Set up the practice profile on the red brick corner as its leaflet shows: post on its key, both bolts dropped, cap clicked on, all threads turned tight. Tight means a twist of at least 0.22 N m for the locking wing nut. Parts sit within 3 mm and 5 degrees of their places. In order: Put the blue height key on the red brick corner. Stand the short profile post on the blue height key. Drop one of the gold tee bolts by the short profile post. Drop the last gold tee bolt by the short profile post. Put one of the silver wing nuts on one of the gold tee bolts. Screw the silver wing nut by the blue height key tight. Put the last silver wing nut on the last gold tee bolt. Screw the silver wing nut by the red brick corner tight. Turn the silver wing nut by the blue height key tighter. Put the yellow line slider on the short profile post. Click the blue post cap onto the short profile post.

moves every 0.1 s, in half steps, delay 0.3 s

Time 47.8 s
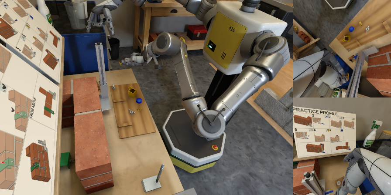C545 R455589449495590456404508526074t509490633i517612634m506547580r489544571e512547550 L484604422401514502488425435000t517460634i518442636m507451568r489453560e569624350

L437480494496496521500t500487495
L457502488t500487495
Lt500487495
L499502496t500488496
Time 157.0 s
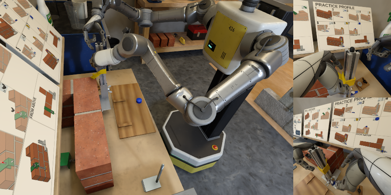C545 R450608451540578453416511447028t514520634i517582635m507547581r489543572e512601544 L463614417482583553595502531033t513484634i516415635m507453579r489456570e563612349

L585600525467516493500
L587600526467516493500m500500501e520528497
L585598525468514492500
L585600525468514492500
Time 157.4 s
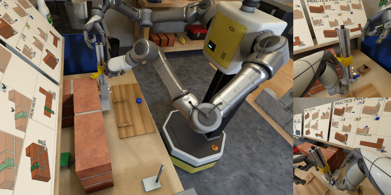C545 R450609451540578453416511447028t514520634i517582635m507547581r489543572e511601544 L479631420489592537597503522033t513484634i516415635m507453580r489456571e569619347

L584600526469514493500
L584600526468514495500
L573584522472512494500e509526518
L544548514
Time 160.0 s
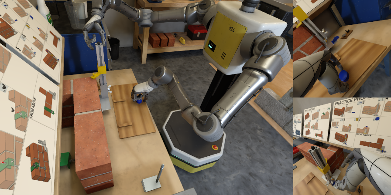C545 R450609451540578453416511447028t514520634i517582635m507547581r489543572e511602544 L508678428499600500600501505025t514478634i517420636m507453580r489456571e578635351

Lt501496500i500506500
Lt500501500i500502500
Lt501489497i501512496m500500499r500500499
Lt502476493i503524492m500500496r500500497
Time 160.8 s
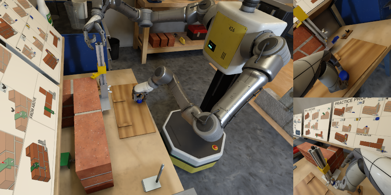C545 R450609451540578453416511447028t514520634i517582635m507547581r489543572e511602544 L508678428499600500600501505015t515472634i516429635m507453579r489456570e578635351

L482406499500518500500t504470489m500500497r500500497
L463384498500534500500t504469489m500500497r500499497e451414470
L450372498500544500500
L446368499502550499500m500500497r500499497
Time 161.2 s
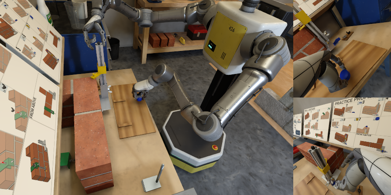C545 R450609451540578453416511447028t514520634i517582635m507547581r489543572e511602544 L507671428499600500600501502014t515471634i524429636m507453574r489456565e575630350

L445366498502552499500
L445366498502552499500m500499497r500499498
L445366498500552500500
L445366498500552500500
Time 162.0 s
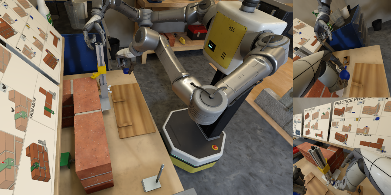C545 R450609451540578453416511447028t514520634i517582635m507547581r489543572e511602544 L485619427500600499579499439014t515471634i522429636m507452568r489454560e557586343

L439382497500546500500t509469489
L434402493500540500500t509469488
L432446485501524502500t509468488
L433484479501510502500t510468489
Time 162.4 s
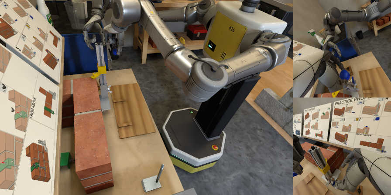C545 R450609450540578453416511447028t514520634i517582635m507547581r489543572e511601544 L473593426500600500553500415014t515471634i522429636m507452568r489453561e549567354

L457504480t510469488
Lt510469488
L502500496t511469488
Lt511469488
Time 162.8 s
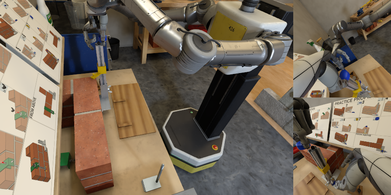C545 R450609451540578453416511447028t514520634i517582635m507547581r489543572e511601544 L459583423501600501539501408014t515470634i522429636m507452568r489453561e543560368

Lt511469488
L503504500498500501500t512469488i500532486
L501510502t512469488
L501512502t512469488i503530488
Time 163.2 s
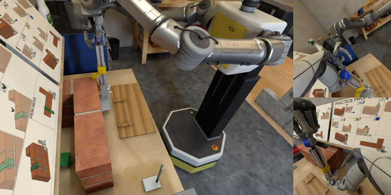C545 R450608450540578453416511447028t514520634i517582635m507547581r489543572e511601544 L458584423501600501539500408014t515470633i522428636m507452568r489453561e543560368

L503512500t512469488i505529489
L504512499t512469488
L503514498t512469488i503530488
L502516496t512469489
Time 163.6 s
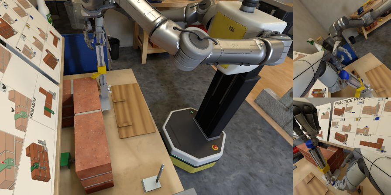C545 R450609451540578453416511447028t514520634i517582635m507547581r489543572e511601544 L458586423500600500539500408014t515470633i519428636m507452568r489453561e543562368

L502516496t512470489
L500522497t512470489
L499520496t512469489
L499520496t512469489
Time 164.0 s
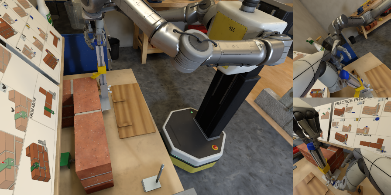C545 R450608451540578453416511447028t514520634i517582635m507547581r489543572e511601544 L458588424500600500539500408014t515470633i516428635m507452568r489453561e543563368

Lt512469489
Lt503470489i506531488
Lt503470489
L499516496t503470489
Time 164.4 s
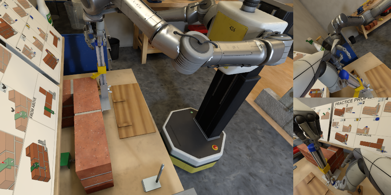C545 R450608451540578453416511447028t514520634i517582635m507547581r489543572e511602544 L459589424499600500539501408014t515470633i516428635m507452568r489453561e543564367

L499510496t503470489
L499504496t503470489
L499496496t503470489
L500492497t503470489
L500492497t503470489
Lt503469489
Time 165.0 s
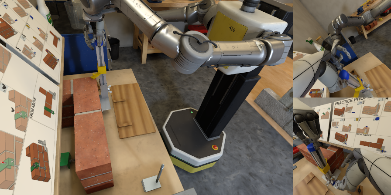C545 R450609451540578453416511447028t514520634i517582635m507547581r489543572e511602544 L458588424500600500539500408014t515471633i516428635m507452568r489453561e543564368

L502492496t503469489
Lt503469489
Lt503469489
L502496496t504469489
L500498497t504469489
Lt504469489
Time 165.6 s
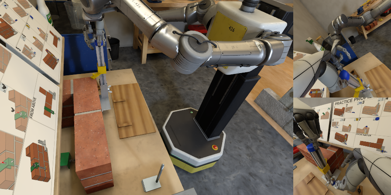C545 R450608451540578453416511447028t514520634i517582635m507547581r489543572e511601544 L458588424500600500539500408015t515471634i517429635m507452568r489453561e543563367

L499498496t504469489
Lt504469489
Lt504469489
L503500498t504469489
Lt504469489
L502498499500500500500t504469489
Lt504469489
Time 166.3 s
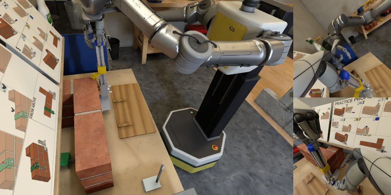C545 R450608451540578453416511447028t514520634i517582635m507547581r489543572e511601544 L458588424500600500539500408015t515471634i517429635m507452568r489453561e543564367

L504498499t504469488
Lt504468488
Lt504468488
Lt504469488
Lt504469488
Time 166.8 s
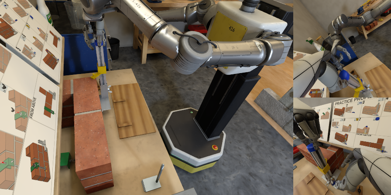C545 R450608451540578453416511447028t514520634i517582635m507547581r489543572e511602544 L458588424500600500540500408015t515471634i517429635m507452568r489453561e543564367

Lt504469488
Lt504469488
Lt504469489
Lt504469489
R515498516t500496500i500503500 Lt502482495i502517495
R541498549t499493500i500507500 Lt500498500i500502500
R563498578t499490500i500510500 Lt500501500i500499500
R572496589t499490500i500511501
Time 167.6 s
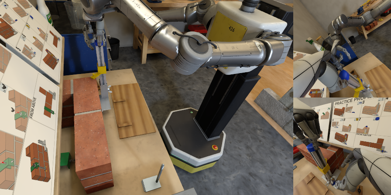C545 R451609452540578453416511447029t513519634i517582635m507547581r489543572e512602545 L458588424500600501539500408015t515471634i516428635m507452568r489453561e543564367

R572496589t499489500i500510501 Lt500500499
R571498587t498489500i500510500 Li500499500
R571498587t498489500i500510500 L503486498t499503500i500496500
R571498587t499490499i500510499 L502458496t499508500i501491500m500501505r500502505
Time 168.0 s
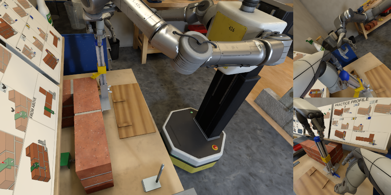C545 R463608469539579452416510447049t511507634i516596636m507547581r489543572e522604564 L458588424500600500539500408019t515474634i516427635m507452568r489453561e543564367

R561498572t499491499i500509499 L518442491t498510500i500489500m500501506r500503507
R536498540 L554450481t499510500i500489500m500500506r500502507
L590476465t499509500i500490500m500500507r500501505
L614498454t499509500i500490500r500500504
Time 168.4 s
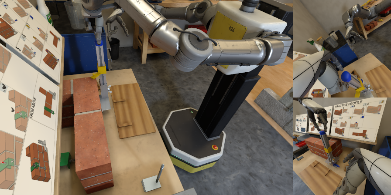C545 R475609484539579452416510447067t509494634i516608635m507547581r489543572e533603577 L458583423500600500539500408027t514479634i517420635m507452571r489455564e543562368

L625512453t499510500i500489500m500500504e559534390
L628516453t498510500i499489500m500500502e567528394
L627516449t498511500i500489500
L624516441t498511500i500492500
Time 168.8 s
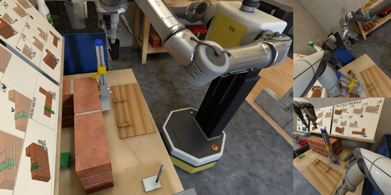C545 R477609487540578453416511447073t509490633i516611635m507547581r489543572e537602582 L480580416499600500540500408048t511493634i516404635m507453579r489456571e554565347

L621524431t498510499i500492499
L615522426i500495499
L593518437
L554510465
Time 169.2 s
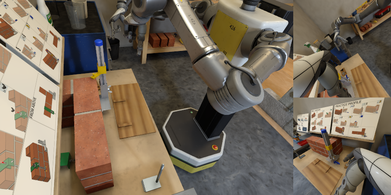C545 R477609488540578453416511447073t509490633i516611635m507547581r489543572e538602582 L505584405498600500540501408069t509507634i516391635m507453580r489456571e571570327

L518502491
hold
hold
hold
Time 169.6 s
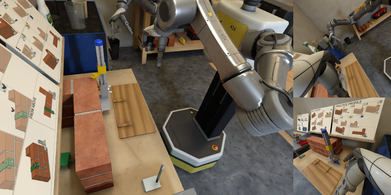C545 R478608487540578453416511447073t509490633i516611635m507547581r489543572e538602582 L517586397499600500540501408073t509510633i516388634m507453580r489456571e583572318

hold
R504496499 L506498498
L506498498
hold
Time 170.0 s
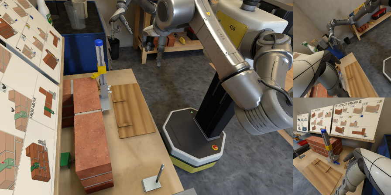C545 R477609487540578453416511447073t509490633i516611635m507547581r489543572e538601582 L517586397500600500539500408073t509510633i516388634m507453580r489456571e582572319

hold
hold
hold
hold
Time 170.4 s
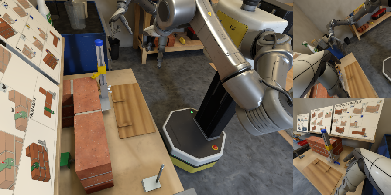C545 R477608487540578453416511447073t509490633i516611635m507547581r489543572e538601582 L517586397500600500539500408073t509510633i516388634m507453580r489456571e583572318

hold
hold
hold
hold
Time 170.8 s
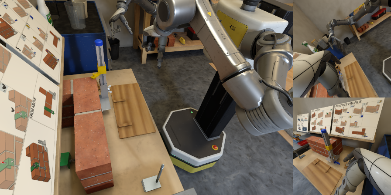C545 R477608487540578453416511447073t509490633i516611635m507547581r489543572e538601582 L517586397500600500539500408073t509510633i516388634m507453580r489456571e583572318

hold
hold
hold
hold
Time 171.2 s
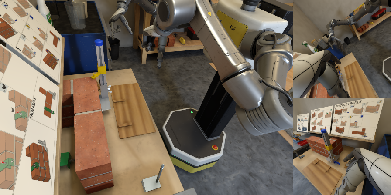C545 R477608487540578453416511447073t509490633i516611635m507547581r489543572e538601582 L517586397500600500539500408073t509510633i516388634m507453580r489456571e583572318

done
